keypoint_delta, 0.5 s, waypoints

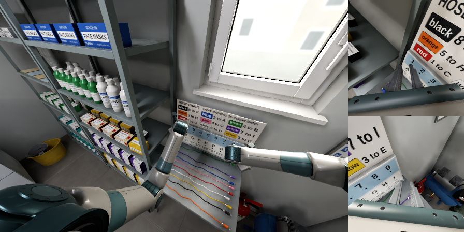R 416 653 388, 58 75 32, 26 20 -94, 24. L 27 607 641, -2 67 74, 87 -35 34, 24. Base. Camera 1672, 0 61 79, 100 0 0

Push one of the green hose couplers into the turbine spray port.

R500500500 L513616556439552447458543402 B500500500
